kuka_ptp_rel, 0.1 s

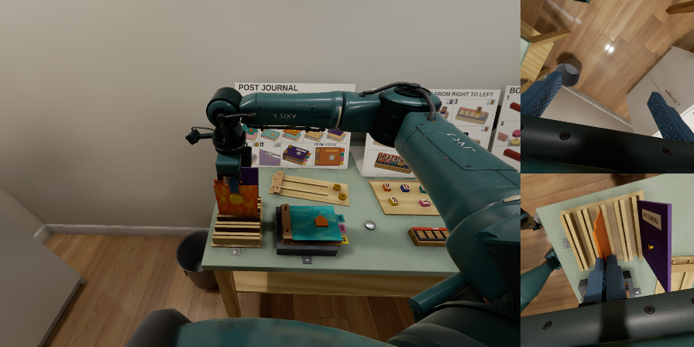R joints 87 31 -91 92 -93 88 -5, 489 -116 152, 1 0 -100, 92 -40 1, 2. L joints 0 125 27 112 -48 98 -147, 321 329 415, 0 0 -100, 0 100 0, 110. Torso joints 407. Base. Head -22 42. Camera 107 -31 542, 69 -28 -67, -37 -93 0

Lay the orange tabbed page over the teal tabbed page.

R: PTP_REL {A1 0.71, A2 0.03, A3 0.43, A4 0.10, A5 0.63, A6 0.77, A7 0.03}
R: GRIP(0.0)
